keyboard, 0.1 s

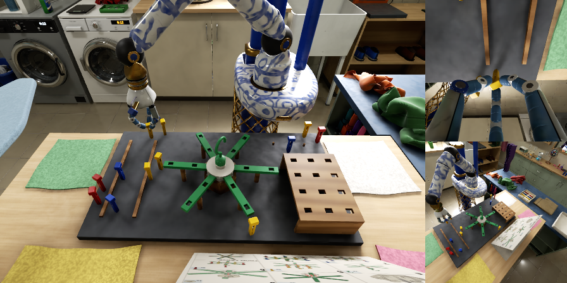R -229 526 649, 0 100 1, -84 0 54, 16, tips 0 -17 146, 14 8 146, -14 8 147. Base. Camera 614, -1 69 73, 100 1 0

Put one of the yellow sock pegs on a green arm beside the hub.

> r5 x15 middle 1 -1 0
